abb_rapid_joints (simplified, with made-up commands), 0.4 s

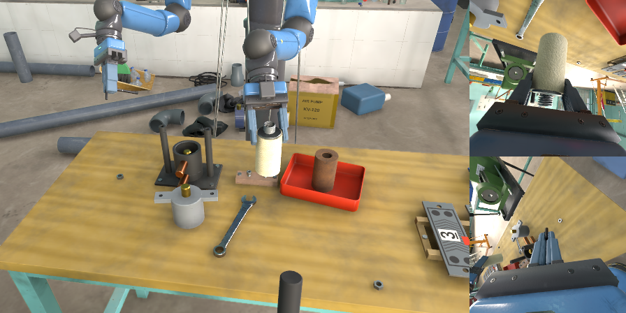R joints 3 9 105 22 -79 -160, 609 -162 225, 58 34 -74, -18 -84 -52, 5. L joints 1 11 97 -24 -66 31, 640 310 208, 63 38 -67, -52 86 0, 58. Torso joints 831. Base. Camera 1307 555 662, -73 -36 -58, -43 90 -2
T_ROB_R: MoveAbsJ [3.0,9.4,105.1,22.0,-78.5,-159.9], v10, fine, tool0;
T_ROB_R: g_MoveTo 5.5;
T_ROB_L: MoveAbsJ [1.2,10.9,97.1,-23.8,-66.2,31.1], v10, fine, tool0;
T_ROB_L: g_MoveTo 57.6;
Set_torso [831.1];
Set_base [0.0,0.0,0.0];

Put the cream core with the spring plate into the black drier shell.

T_ROB_R: MoveAbsJ [3.1,9.4,105.2,22.0,-78.5,-159.9], v10, fine, tool0;
T_ROB_R: g_MoveTo 0.0;
T_ROB_L: MoveAbsJ [-11.0,9.5,105.0,-25.5,-73.3,31.5], v300, fine, tool0;
T_ROB_L: g_MoveTo 47.5;
